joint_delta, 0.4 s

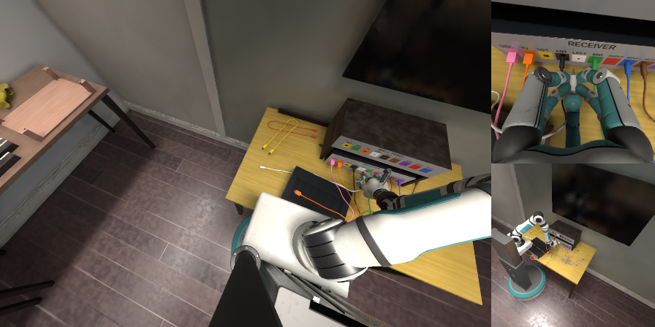R joints 48 41 131 120 43 -28, 479 -247 852, 72 7 -69, -48 -66 -58, 20, tips 0 -22 147, 21 -7 147, 8 8 144, 12 -17 93, -8 -7 144. Torso joints 714. Base. Camera -2 207 1638, 39 16 -91, 37 -93 0

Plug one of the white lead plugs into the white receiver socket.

R465563453593498489485t500500500i500500500m490490491r500500501l513509490 B500500500
